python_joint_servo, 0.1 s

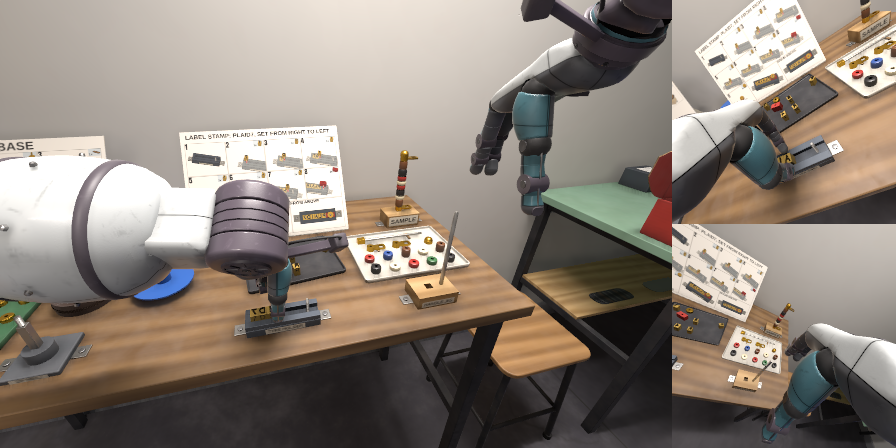R joints 135 58 -66 122 -102 97 -120, 659 -217 283, 0 0 -100, 100 0 0, 119, tips 21 -14 152, 30 130 154, 6 130 155. L joints 132 47 -95 131 56 -96 103, 656 121 50, 2 0 -100, -94 -35 -2, 10, tips 22 -36 153, 24 -78 155, 9 -55 81. Torso joints 287. Camera 267 3 423, 88 2 -48, 3 -100 0
right.servo_j([2.364, 1.014, -1.155, 2.124, -1.781, 1.699, -2.097])
right.gripper.move(0.119)
right.move_thumb(0.021, -0.014, 0.152)
right.move_index(0.030, 0.130, 0.154)
right.move_middle(0.006, 0.130, 0.155)
left.servo_j([2.312, 0.813, -1.660, 2.278, 0.977, -1.671, 1.803])
left.gripper.move(0.010)
left.move_thumb(0.022, -0.036, 0.153)
left.move_index(0.024, -0.078, 0.155)
left.move_middle(0.009, -0.055, 0.081)
torso.move(0.287)

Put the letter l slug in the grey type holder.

left.servo_j([2.329, 0.817, -1.638, 2.271, 1.006, -1.680, 1.783])
left.gripper.move(0.009)
left.move_thumb(0.022, -0.037, 0.153)
left.move_index(0.023, -0.079, 0.155)
left.move_middle(0.009, -0.053, 0.088)
